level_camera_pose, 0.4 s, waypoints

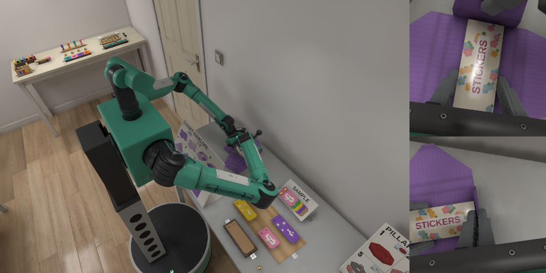R 206 1179 995, 32 90 28, 77 -7 -64, 4. L 131 1217 1058, 40 86 -33, -64 0 -77, 57. Base. Camera 1234, -6 71 70, 100 8 0
R551795499532590528577493436004 L533804514540586467436500423057 B500500500

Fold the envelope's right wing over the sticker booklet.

R551795499532590529577494436024 L533806515539586468436500423055
